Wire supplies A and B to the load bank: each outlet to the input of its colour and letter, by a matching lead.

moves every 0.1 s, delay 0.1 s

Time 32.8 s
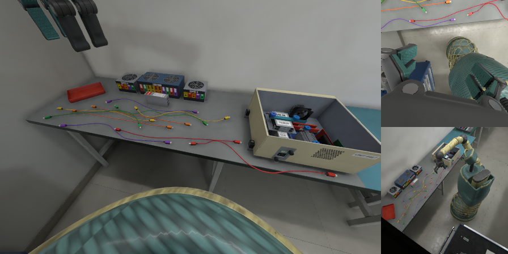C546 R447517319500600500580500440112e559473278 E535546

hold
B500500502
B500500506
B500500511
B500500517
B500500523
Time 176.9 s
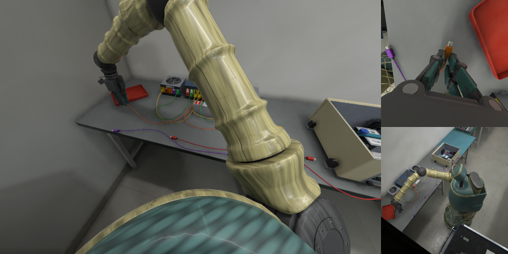C546 R403612410500600500539501592012e492501349 E473546

R540499517500531499500
R541499518500531499500
R542499519500531499500
R541499518500531499500
R541499518500531500500
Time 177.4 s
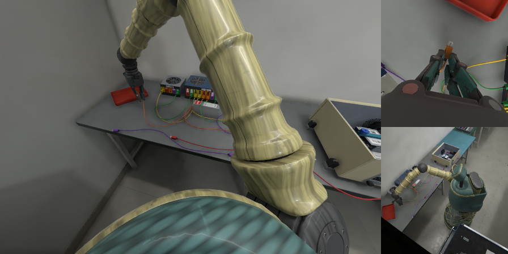C546 R426611420500600499584500554012e500494347 E473546

R541499519500531500500
R542499519500531499500
R541501519500530499500
R539503520500529499500e507499503
R534508521500524499500e506504507
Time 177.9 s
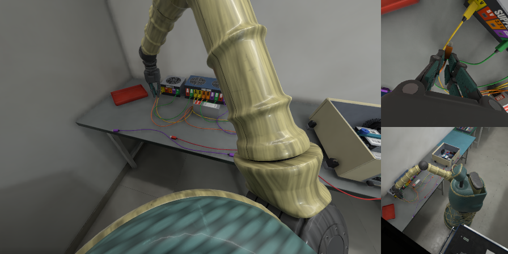C546 R449611431499600499600501498012e506490345 E473546

R525514521500516499500e502510511
R515516518501509499500e500512511
R507513512e499510509
R503507505e499506505
R501502502500500500500e500502502
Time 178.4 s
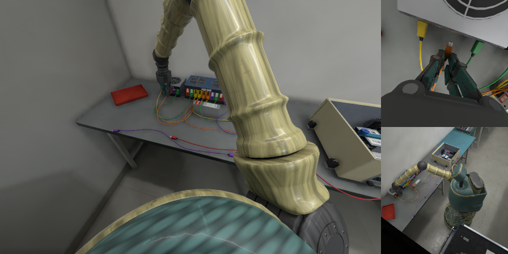C546 R462618440500600500596500471012e508494350 E473546

hold
hold
hold
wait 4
R499499503
R499499506501501500500
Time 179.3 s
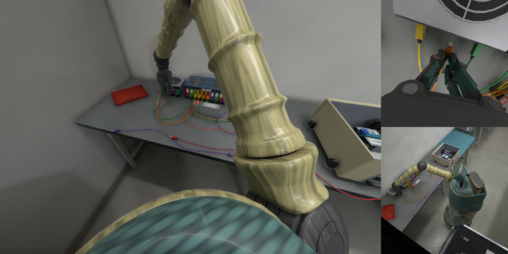C546 R462618441500600500596500471012e508495351 E473546

R501500507
R502500507
R502500507
R502500508
R502500508
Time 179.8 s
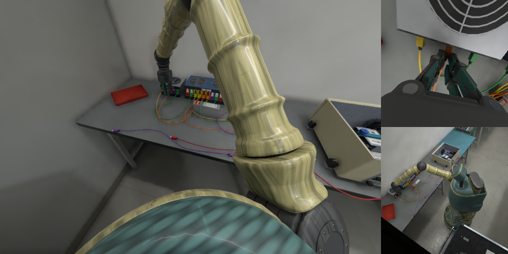C546 R462618445500600500595500470012e508497353 E473546

R502500509
R502500507
R501500505
hold
hold
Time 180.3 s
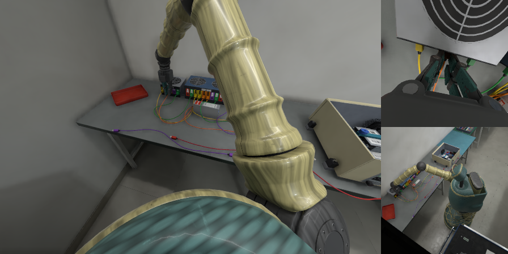C546 R463618447500600499595500470012e508499355 E473546

R500500501
R499500499
hold
hold
R499499499500500500516
hold
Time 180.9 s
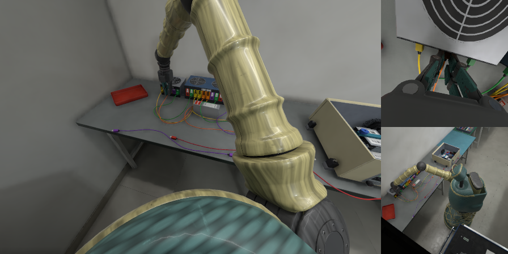C546 R463618446500600500595500470012e508498354 E473546

hold
R500500499
R501497499
R501491499
R510486496
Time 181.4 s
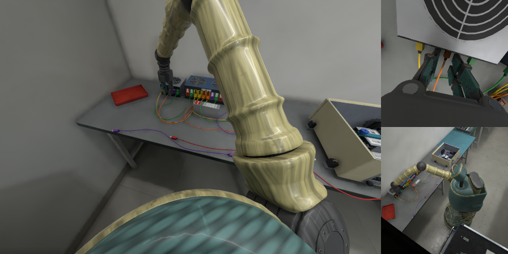C546 R463618446500600500595500470028e508497353 E473546

R525485490
R540485484500501500500
R549486480500504500500
R553488478499508500500
R554490477499513500500
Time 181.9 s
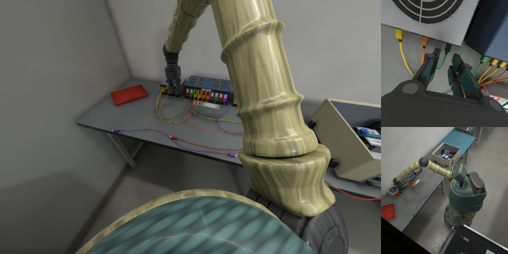C546 R479610440500600501594500467028e518486347 E473546

R555491477500517500500
R554491477500519499500
R554490477499519499500
R554491477499520499500e521482478
R554492477499520499500e520483478
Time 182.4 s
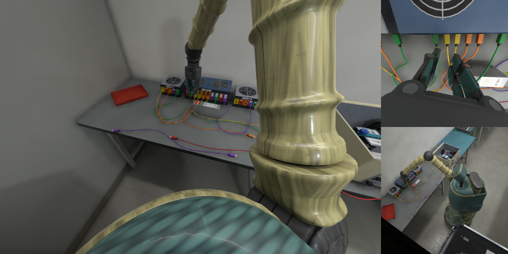C546 R508605427499600501580501440028e531473335 E473546

R554492476499520499500
R553493476499520499500
R554496475500520499500
R554500475500519499500
R553504474499519499500
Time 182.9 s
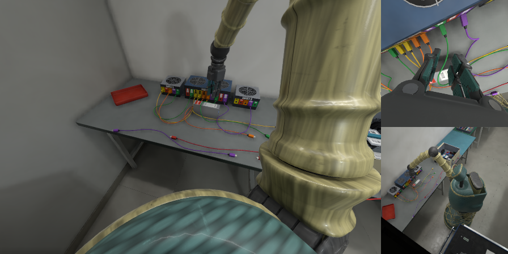C546 R538602413500600501552501415028e541464323 E473546

R552507473499519499500
R552508473500518499500
R552508473500518499500
R551509473499518500500e518497494
R551510473499518500500e520498496
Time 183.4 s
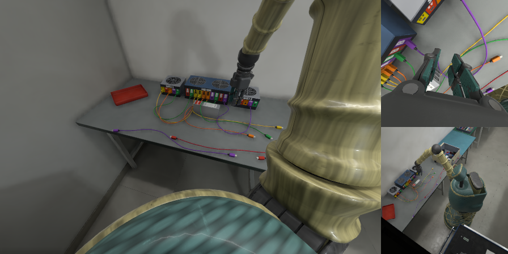C546 R567605398500600501519501402028e549460317 E473546

R552510473500518499500e517499496
R552510472500517499500e517500497
R551510472499515499500e520501498
R550511473499511499500
R549513474500506499500
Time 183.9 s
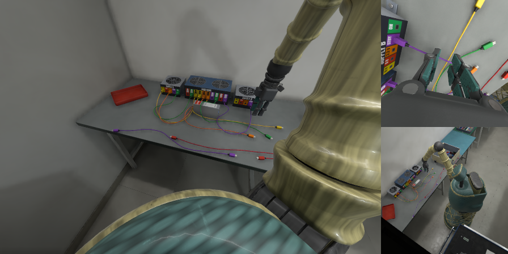C546 R595611382499600500487500401028e562460314 E473546

R544513476e518505504
R536511480e509505508
R526508486e503505509
R517505491e499504507
R509502494
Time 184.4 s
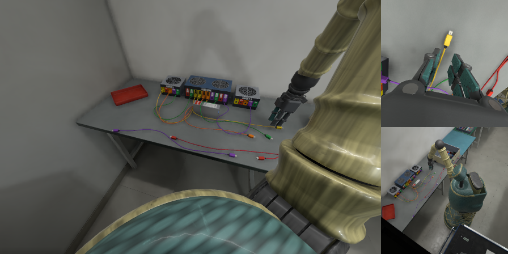C546 R617618370499600501482500402028e573462315 E473546

hold
hold
hold
hold
R500500500
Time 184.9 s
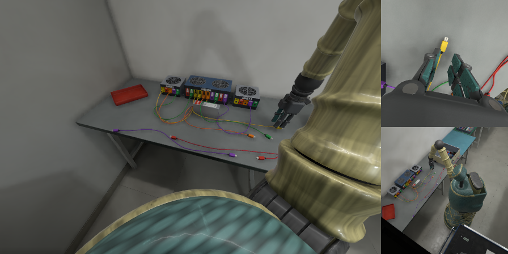C546 R619618369500600500482500402028e572463316 E473546

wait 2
R500503502500502500500
R501507504
R502514506499502500500
R503517506499503499500
R502514504
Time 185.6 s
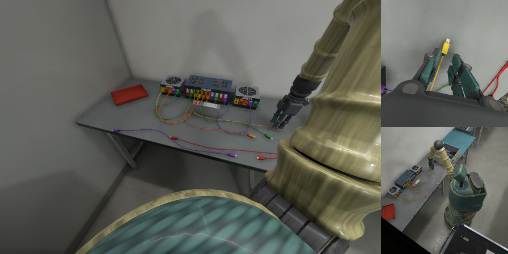C546 R620622370500600500479499402028e574465320 E473546

R499509501
hold
hold
hold
hold
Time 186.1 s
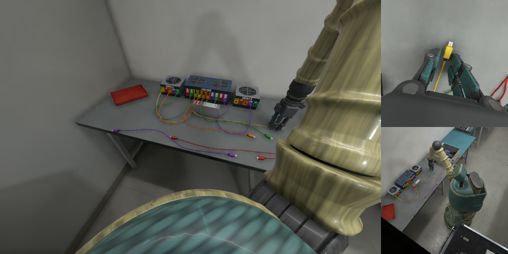C546 R620626371501600499478499403028e574468324 E473546

R500500499500500500471
hold
hold
hold
R500498500
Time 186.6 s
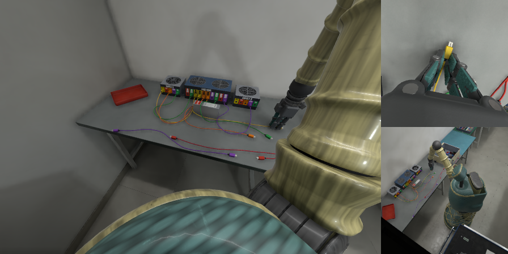C546 R620626371500600499478499403012e575468324 E473546

R500493500
R498486501
R493475503
R486467507500497500500
R475471514500486500500
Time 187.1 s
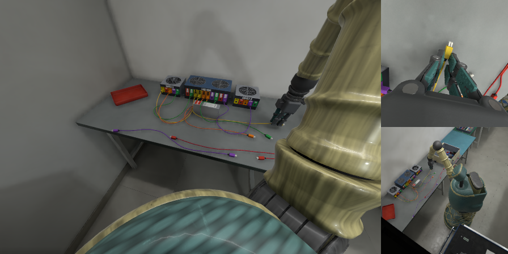C546 R618618372501600499478500402012e570465320 E473546

R467481519500475501500
R466491521500470501500
R467496519501469501500
R467498519501469501500e510499495
R467499519501470501500e511500498
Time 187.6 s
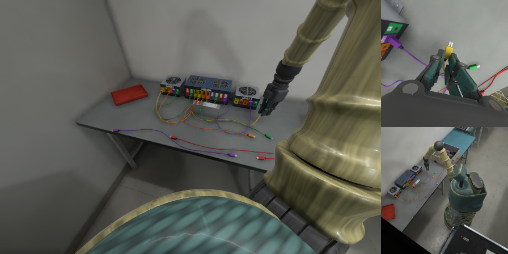C546 R601611383501600500527500404012e565461314 E473546

R468500519501470501500e510501500
R468499518501469500500e509503502
R467499518500469500500e511504503
R467499519500470501500e511505506
R470502521501471501500e511507509
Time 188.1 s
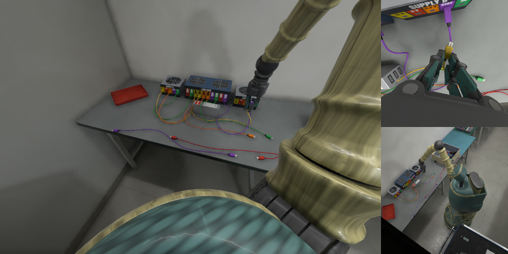C546 R583611394501600500576499435012e569462315 E473546

R473505521501472501500
R480511522500478501500
R488516521500486501500
R495515516501493500500
R500510509501498500500
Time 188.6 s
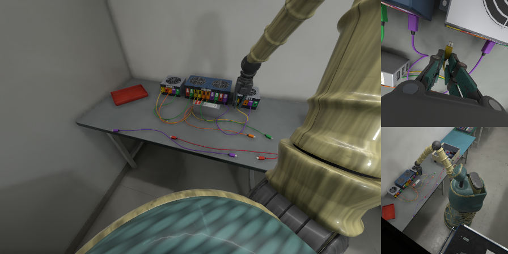C546 R572616405500600500596500471012e574468324 E473546

hold
R500500500
hold
hold
hold
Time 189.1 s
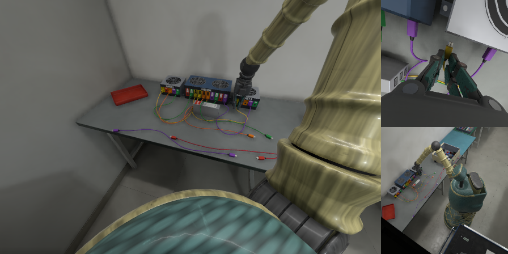C546 R573618407500600501596500471012e574470327 E473546

hold
hold
hold
R500500503499501500500
R501500505499501499500
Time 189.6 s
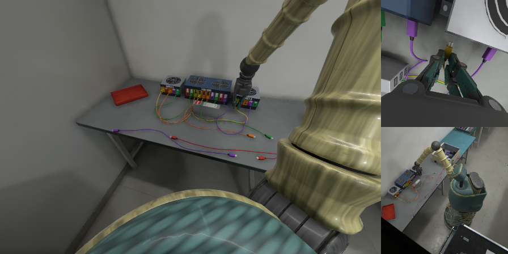C546 R573618407500600500596500471012e574470327 E473546

R502500507
R502499508
R502499507
R502500507
R502500508
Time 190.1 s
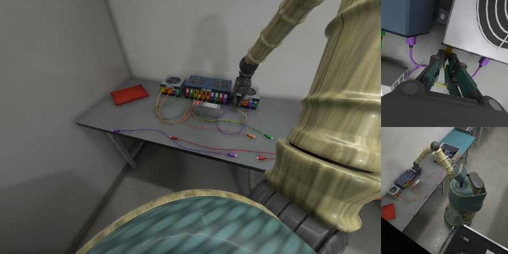C546 R574618411500600499596499470012e574472330 E473546

R503499510
R502499507
hold
hold
R501499501
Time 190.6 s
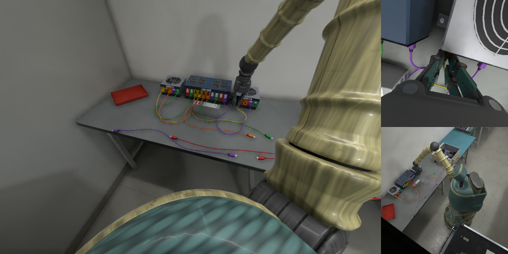C546 R574618413500600498596499470012e575473332 E473546

R500499499
hold
R500499499
hold
hold
R500499499500500500516
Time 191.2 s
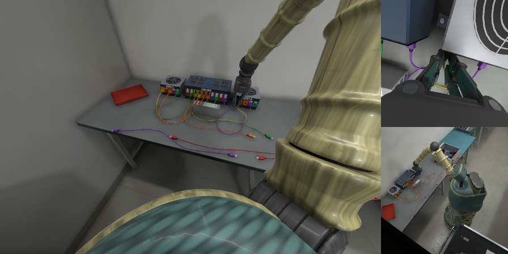C546 R574618412500600500596499470012e574472331 E473546

hold
hold
hold
R499497499
R499491499
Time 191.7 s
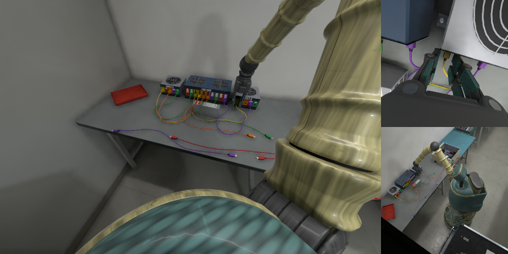C546 R574618412500600499596500470028e574472330 E473546

R498485492500502500500
R495480481500504500500
R495481472500511500500
R497489469500521500500
R499497471500527500500
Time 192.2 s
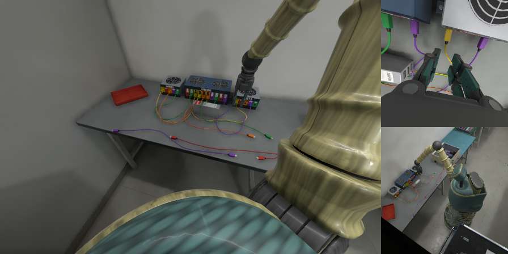C546 R573610403500600500591500458028e571466322 E473546

R501500473500529500500e477489487
R502500474499530500500e477491489
R502500475499530500500e475493491
R501501476499530499500e474494492
R501501476499530499500e475494492
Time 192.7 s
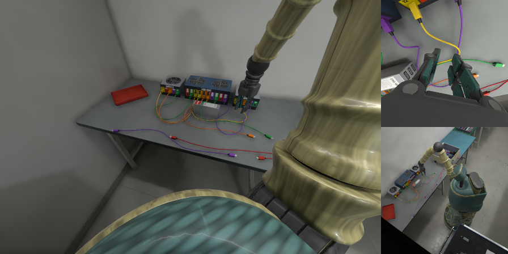C546 R573610389500600500554500416028e558460314 E473546

R501501476500529500500e475495492
R502501476500529500500e475496493
R502502475499529500500e476497493
R501503474499530500500e476498493
R502504471500529499500e478498493
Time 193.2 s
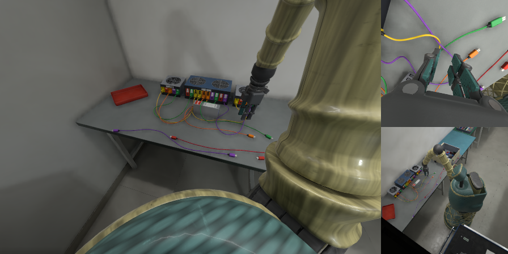C546 R574611375500600500500500400028e545457310 E473546

R502506468500528499500
R501509467499523500500
R501512470499515500500
R501511476499507500500
R500508484500502500500
